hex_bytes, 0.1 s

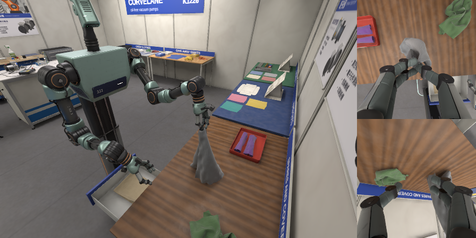R -156 694 530, 62 78 1, -2 0 100, 59, tips 0 -39 146, 12 38 147, -12 37 147. L 127 510 704, 20 97 -13, -66 3 -75, 0, tips 0 6 144, 12 -6 146, -12 -5 145. Base. Camera 1716, -1 55 84, 100 2 0

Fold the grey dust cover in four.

8008008008008008008768008008008008008008008008007DF84B8377FC7F07FFFFF800800800800800800800800800800800800
